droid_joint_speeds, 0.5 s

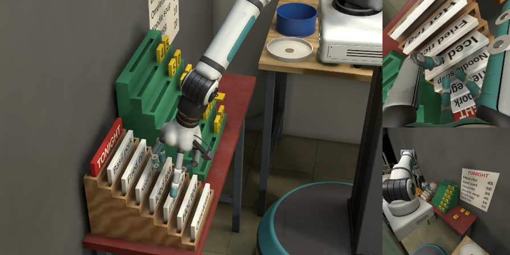R joints -52 59 74 -23 36 75, 535 517 164, 31 2 -95, 95 -10 31, 36, tips 0 -25 146, 112 -37 130, 15 21 146, -15 21 147, -110 -35 132. Torso joints 780. Base. Camera 287 1773 1191, 12 -81 -58, -99 -14 -1

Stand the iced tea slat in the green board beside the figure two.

[-0.04, 0.16, -0.22, -0.16, 0.14, 0.16, 0.77, 0.000, -0.003, 0.001, 0.003, 0.001, -0.002, -0.001, -0.001, 0.001, -0.001, 0.003, 0.001, -0.001, -0.002, -0.001, 0.000, 0.000, 0.000, 0.000]
